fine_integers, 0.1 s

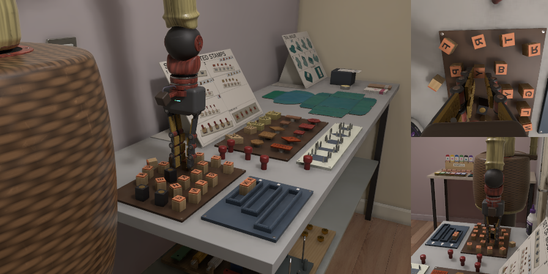R 551 51 34, 0 0 -100, 6 -100 0, 19. Camera -181 -488 395, 79 52 -32, 55 -84 1
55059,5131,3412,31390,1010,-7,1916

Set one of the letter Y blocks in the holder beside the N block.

55108,5017,3438,31390,1010,-9,1142
